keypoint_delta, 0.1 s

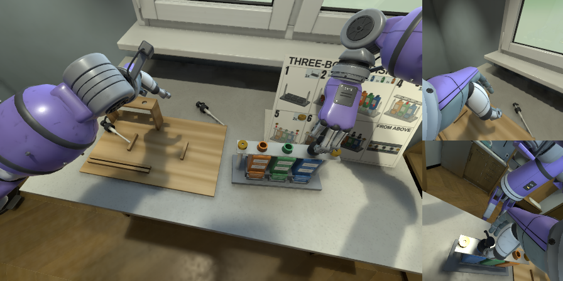R 267 376 275, -1 100 0, -37 0 -93, 38, tips 15 20 125, 23 73 126, 6 73 125, -10 40 66. L -132 329 400, 47 78 42, 67 0 -75, 26, tips 15 -18 125, 15 -75 125, 6 -43 74, -10 -40 66. Base. Head 3 54. Camera 572, 0 81 58, 100 0 0

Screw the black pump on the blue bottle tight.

R500522500501499505503500495t500500500m500500500r500500500 L500500500503499497498499504t500500500i500501500m500500500r500500500 B500500500 E500499
